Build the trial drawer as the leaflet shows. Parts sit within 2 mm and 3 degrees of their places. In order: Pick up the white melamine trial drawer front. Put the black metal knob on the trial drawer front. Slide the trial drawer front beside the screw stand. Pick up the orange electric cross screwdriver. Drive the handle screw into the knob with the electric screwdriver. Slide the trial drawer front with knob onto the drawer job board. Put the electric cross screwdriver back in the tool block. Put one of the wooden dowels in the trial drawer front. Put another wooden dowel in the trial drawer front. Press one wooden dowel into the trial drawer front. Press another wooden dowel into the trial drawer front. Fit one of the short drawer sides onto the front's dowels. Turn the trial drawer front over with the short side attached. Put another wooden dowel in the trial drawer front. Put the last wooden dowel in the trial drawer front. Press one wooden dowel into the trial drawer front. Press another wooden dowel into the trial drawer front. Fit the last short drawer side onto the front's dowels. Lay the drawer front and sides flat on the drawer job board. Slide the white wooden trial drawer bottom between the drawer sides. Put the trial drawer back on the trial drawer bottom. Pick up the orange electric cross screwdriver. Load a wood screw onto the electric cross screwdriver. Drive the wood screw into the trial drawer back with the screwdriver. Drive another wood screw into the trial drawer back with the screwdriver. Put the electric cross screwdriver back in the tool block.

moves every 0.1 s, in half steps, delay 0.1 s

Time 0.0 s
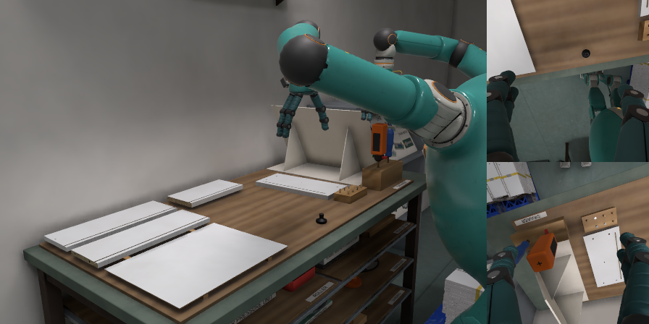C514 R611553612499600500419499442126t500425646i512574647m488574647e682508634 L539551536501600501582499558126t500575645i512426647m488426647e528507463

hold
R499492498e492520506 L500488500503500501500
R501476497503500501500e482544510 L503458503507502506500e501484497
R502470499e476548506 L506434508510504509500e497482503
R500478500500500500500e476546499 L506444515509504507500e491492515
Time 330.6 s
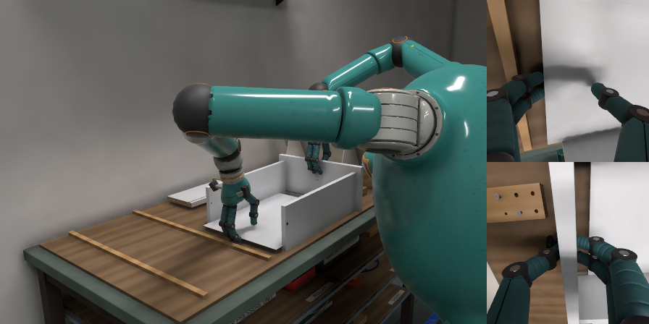C514 R557593591502600501433502425009t500488645i512514645m488515645e623505606 L498613524517597519563475573061t500539645i512462647m488461647e480527445

L520504523
L516498521502500500500
Rt500530482 L513500518i500501499m500501499
L510500512
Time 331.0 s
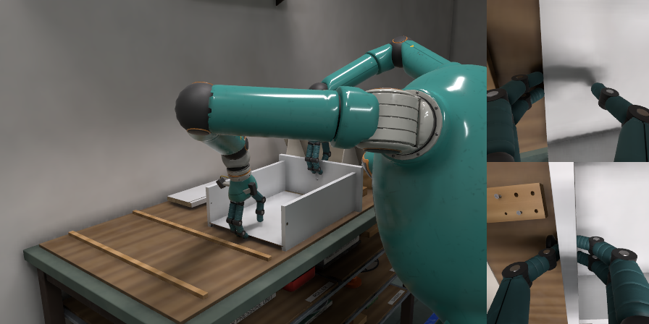C514 R557593591501600501433502425009t500488645i512514645m488515645e623505606 L502613529517597519563474573061t500539645i512461647m488461647e480527450

L508502509
L508502509
Li500501500m500501500
L503500504
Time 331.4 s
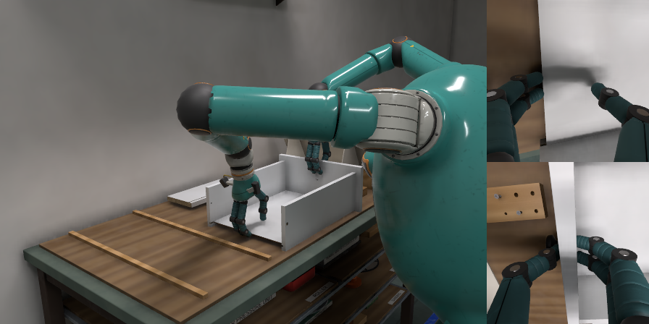C514 R557593591501600501433502425009t500488645i512514645m488515645e623505606 L504613531517597519563474573062t500539645i512460646m488460646e480528452

hold
Li500504500m500504500
hold
Rt500519491i500486495m500484494 L500492498t500499500i500501500m500501500
Rt500503499i500497499m500497499 L492472489t500492499i500506500m500506500
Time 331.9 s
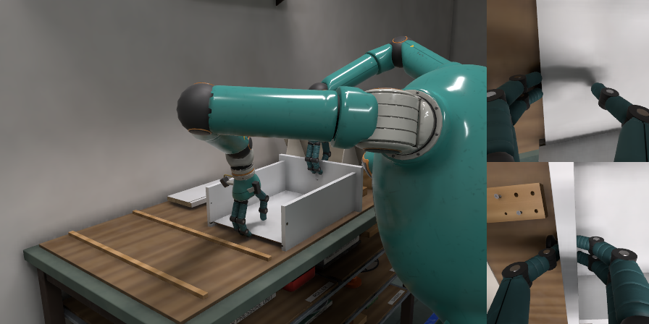C514 R557593591501600501433502425009t500488645i512514645m488515645e623505606 L504613531517597519563474573062t500539645i512460646m488460646e480528453

R498488498t500499500i500501500m500501500e501488496 L485446485t500480496i500515498m500515498
R498458498t500498500i500502500m500502500e507478493 L485418485t500481496i500515498m500515498
R496428499t500501499i500500499m500500499e517468491 L488400488t500502501i500501500m500501500
R494420499500506500500t500500499i500501500m500501500e512468490 L490398488i500496502m500496502
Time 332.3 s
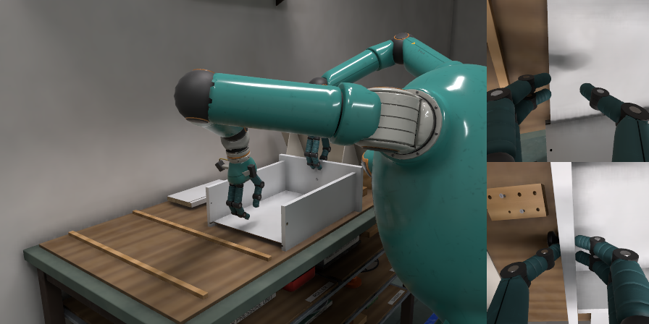C514 R556587590501600501433502425015t500484646i512516646m488516646e623503606 L501599528517596520563474573032t500522642i512473645m488473645e480521447

R480430502500518500500t500490499i500509500m500509500 L484396491500500498500i500494502
R460458505500536500500t500480500i500518501m500518501 L474402491503502495500m500498501
R444480506500550500500t500474501i500526501m500525501 L462408493508504490500
R438490507500556500500t500472501i500529501m500529501 L450412495512506488500
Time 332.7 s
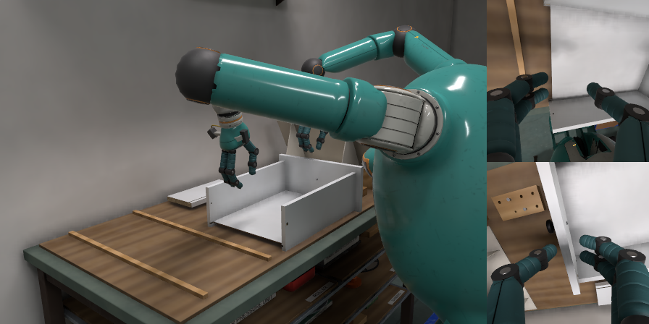C514 R550574591501600501420501440036t500473645i512526646m488527646e622497603 L497576526519596522563471572049t500534645i512467647m488467647e482512440

R438494507502558500500t500472500i500530500m500530500e443494480 L440418497514506485500e505488481
R442498507502556500500t500471500i500529500m500530500e445494478 L437424500517508483500
R440496507500556502500t500475500i500521500m500522500e445502480 L433424498519508480500
R440496507500556502500t500483500i500515500m500515500e449504479 L431426499517508481500
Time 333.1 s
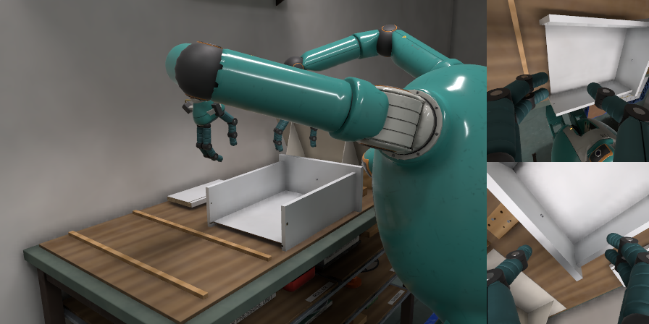C514 R537573592502600500402501480106t500439646i512562647m488562648e610497599 L484557526532589532562455564050t500534645i512467647m488467647e483510435

R440496507502554502500i500509499m500508499e445506476 L433426500517508483500
R440496507502554502500t500495499e448506473 L435426500519508482500
R442498507500556500500t500498499e446512471 L445440498515506485500
R442496507500556502500e446514471 L469468500509502492500
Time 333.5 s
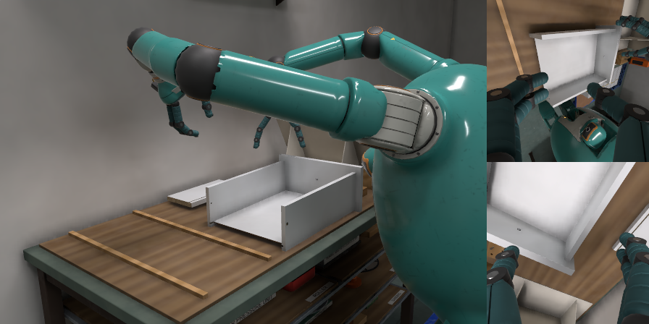C514 R523571594501600500402501522126t500426646i512573647m488573647e598498594 L470541526546578541558438552050t500534645i512467647m488467647e483511439

R442498507502554502500e447518469 L492494501502500498500
R440496507502554502500t500499500e442520462
R450494505500546502500
R474498503500526500500
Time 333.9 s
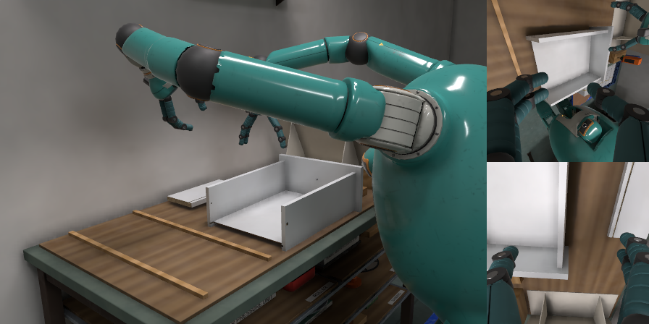C514 R511570595500600500420500560126t500425645i512574646m488574647e585502586 L468538526549576542557435551050t500534645i512467647m488467647e482511442

hold
R500500500
hold
R500500500
R502500502 L500500500 B500500501
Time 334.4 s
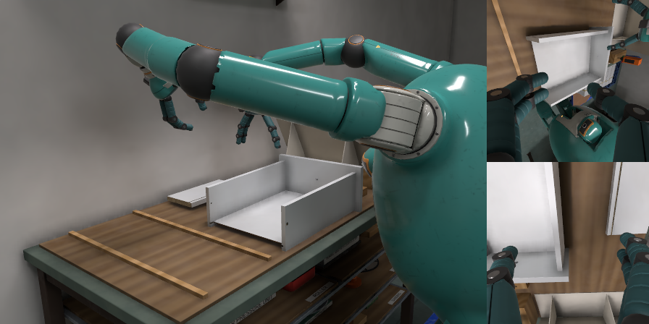C514 R509570595500600499424501565126t500425645i512574646m488574647e582504584 L468538526548577543557436551050t500534645i512467647m488467647e482511442

R505500505 B500500502
R507500507500502500500 B500500503
R509500506 B500500505
R510500508500502500500 B500500506
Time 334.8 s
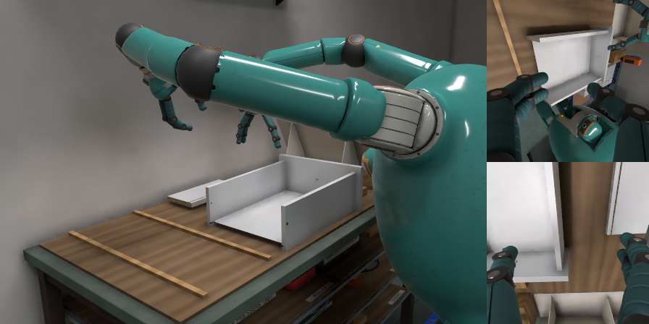C514 R509570596500600499424501565126t500425645i512574646m488574647e582503584 L468538525548577543557436551050t500534645i512467647m488467647e483511441

R512500510 B500500507
R514502512500504500500 B500500509
R516500514500506500500 B501500510
R518500513 B501500511
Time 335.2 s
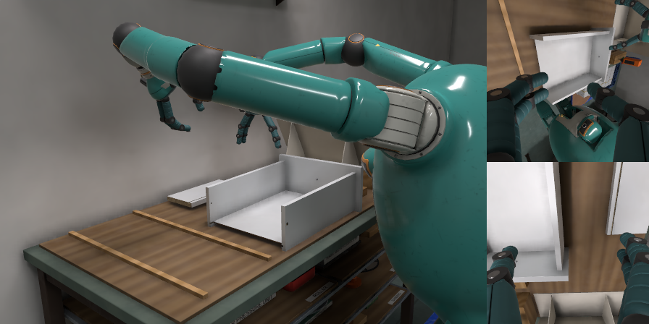C514 R509570596500600500424501565126t500425645i512574646m488574647e582503586 L467538522547577544556436552050t500534645i512467647m488467647e483511438

R520500515500504500500 B500500512
R523500517500506500500 B500500514
R525498519500506500500 B500500515
R527500521500506500500 B500500515
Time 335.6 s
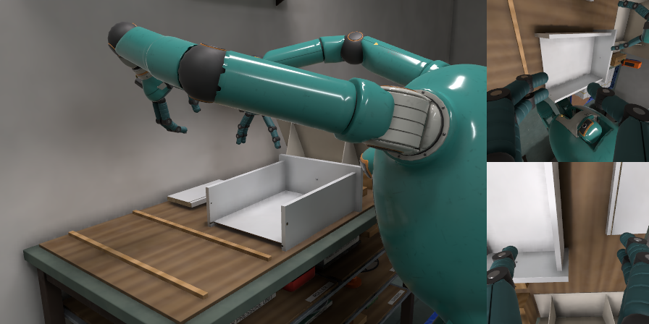C514 R509570595500600500424500565126t500425645i512574646m488574647e582501588 L465538517545576546554436554050t500534645i512467647m488467647e485511434

R529502523500506500500e528484513 B501500516
R528500523500508500500e525486514 B501500517
R530498524500508500500 B500500518
R534502524500508500500 B500500519
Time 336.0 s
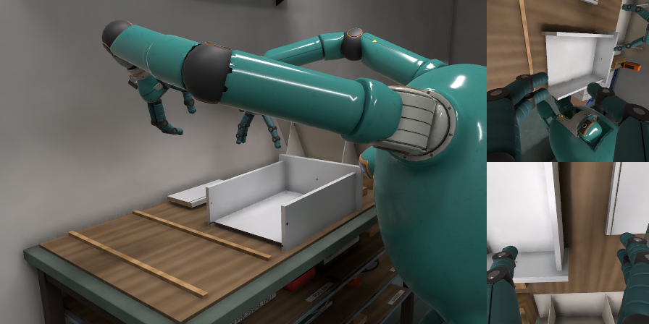C514 R509570596500600500424500565126t500425645i512574646m488574647e582499591 L463538510543576548551436557050t500534645i512467647m488467647e487511428

R533498526500508500500 B501500520
R535500527500508500500 B501500521
R535502529500508498500 B500500522
R536498530500508500500 B500500522
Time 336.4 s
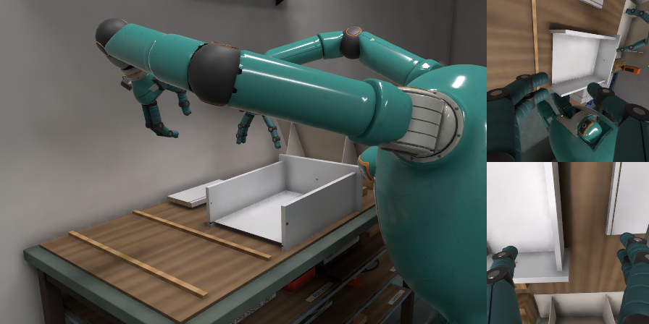C514 R509571595500600500424500565126t500425645i512574646m488574647e582497594 L461538501540576550548436560050t500534645i512467647m488467647e490511420

R540498528500508500500e536486516 B501500522
R539500529500508500500e538488517 B501500523
R539502530500510500500e535492520 B501500524
R540502533500510498500 B500500524
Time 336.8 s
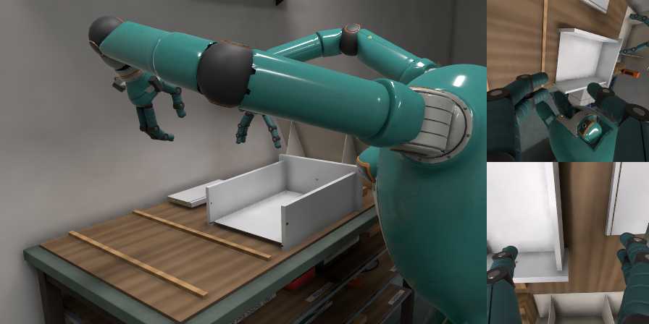C514 R509570595500600500424500565126t500425645i512574646m488574647e582495597 L460538490536576553543436563050t500534645i512467647m488467647e494511412

R542498531500510498500 B500500524
R543500530500510500500 B501500524
R540500533500510500500 B501500524
R540500534500510500500 B501500525
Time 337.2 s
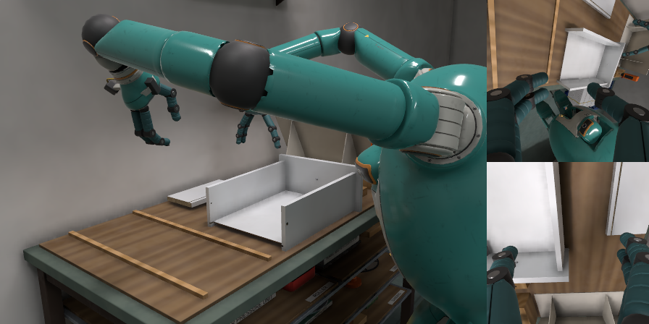C514 R509570595500600500424500565126t500425645i512574646m488574647e581494600 L459538479532576556538436566050t500534645i512467647m488467647e499511404

R542500531500510500500 B500500525
R541500532500508500500 B500500524
R541500530500508500500 B501500524
R540500531500510500500e542494515 L500500500 B501500524
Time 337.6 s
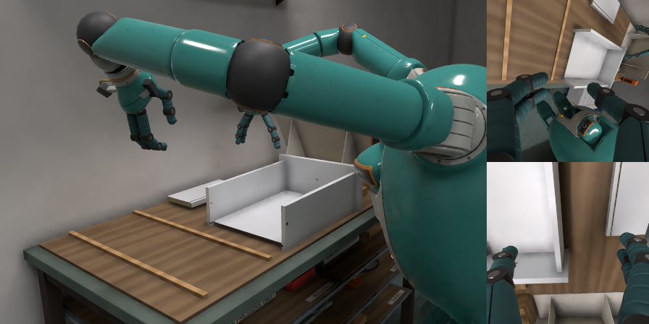C514 R508570595500600500424500565126t500425645i512574646m488574647e581495603 L459538468528576558533436569050t500534645i512467647m488467647e505511396

R540502532500510498500 B501500524
R540500531500510498500 B500500523
R540498530500510500500 B500500523
R537498530500508500500 B501500523
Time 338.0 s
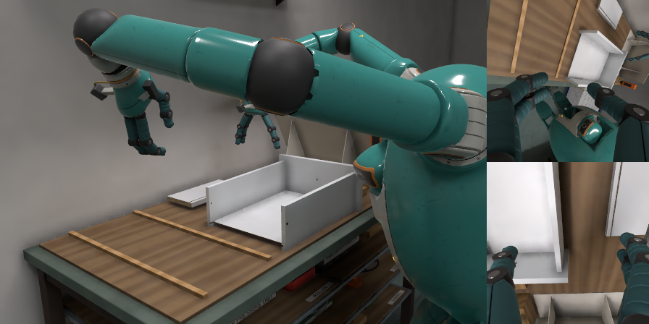C514 R508571595500600500424500565126t500425645i512574646m488574647e580495605 L460538457524576560528436571050t500534645i512467647m488467647e511511389

R535500530500508500500 B501500522
R535502528500508500500 B500500521
R535500527500508500500 B500500520
R535500526501508498500 B501500520
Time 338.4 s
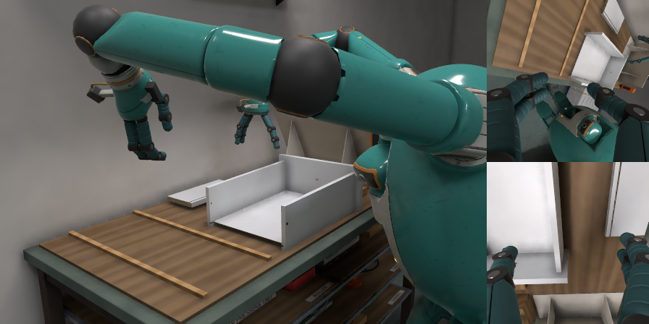C514 R508571595500600500424500565126t500425645i512574646m488574647e580497608 L462538447520576561523436573050t500534645i512467647m488467647e517511383

R531500525501508498500 B501500520
R530500523500508500500 B500500519
R529500523500506500500 B500500517
R530500522500506500500 B501500516
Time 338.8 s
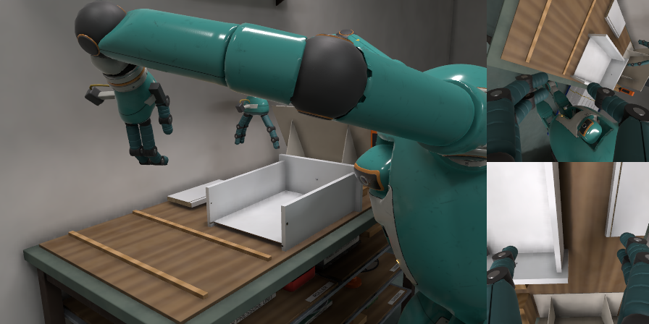C514 R508570595500600500424500565126t500425645i512574646m488574647e580499610 L464538439516576562519436574050t500534645i512467647m488467647e523511377

R526500521500506500500 B501500515
R522500519500506500500 B500500515
R521500517500506500500 B500500514
R521500515500504500500 B500500512
